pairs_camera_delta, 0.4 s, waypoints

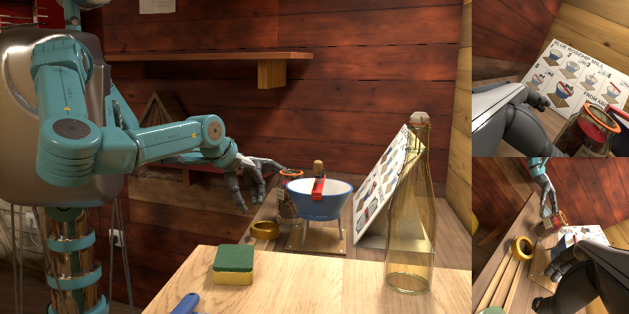R 32 107 1021, 28 95 14, 53 -27 80, 38, tips 15 20 124, 21 73 125, 4 73 125. L 126 71 1361, 44 51 -73, -88 11 -46, 96, tips 15 12 123, 21 -106 124, 4 -106 125. Base. Camera 462, -1 -98 -21

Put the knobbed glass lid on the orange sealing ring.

R: position x=-16 y=+45 z=-41 rotation rx=-3.2 ry=-8.7 rz=-2.6 grip=-1 thumb thumb_x=+0 thumb_y=+0 thumb_z=+0 index index_x=+0 index_y=+0 index_z=+0 middle middle_x=+0 middle_y=+0 middle_z=+0 | L: position x=+0 y=+0 z=+0 rotation rx=+0.0 ry=+0.0 rz=+0.0 thumb thumb_x=+0 thumb_y=+0 thumb_z=+0 middle middle_x=+0 middle_y=+0 middle_z=+0 | base forward=+0 left=+0 turn_left=+0.0
